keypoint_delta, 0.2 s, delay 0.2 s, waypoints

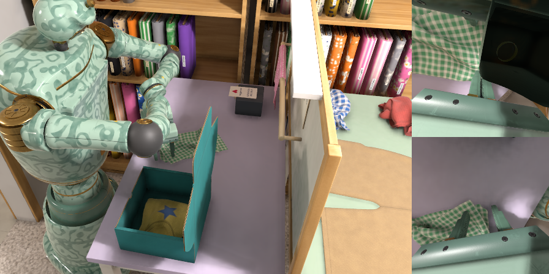R -148 917 937, 4 100 1, -96 4 -26, 50. L -172 922 1034, 5 100 -6, -97 3 -22, 4. Base. Camera 944, 0 66 75, 100 0 0

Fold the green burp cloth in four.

R502503500507499502498501498 L499500500508499501499499499 B499500500
